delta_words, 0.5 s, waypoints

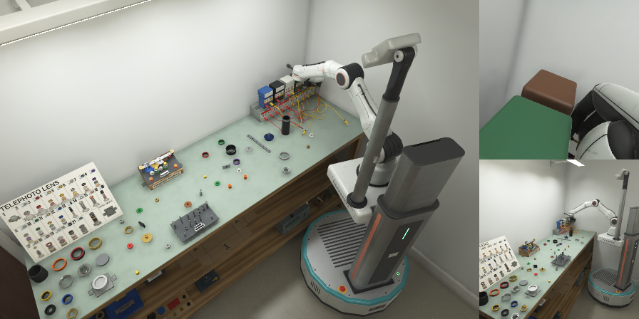R 375 1181 1781, 0 94 35, 82 -20 54, 0, tips 22 55 154, 26 80 157, 9 64 89, -14 61 80, -31 59 72. Base. Camera 2110, -5 72 69, 100 7 0

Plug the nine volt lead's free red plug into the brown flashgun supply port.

R left 5 up 5 away 3 tipaway 0t506520489i505478486m500499501r499500500l501500500 B500500500
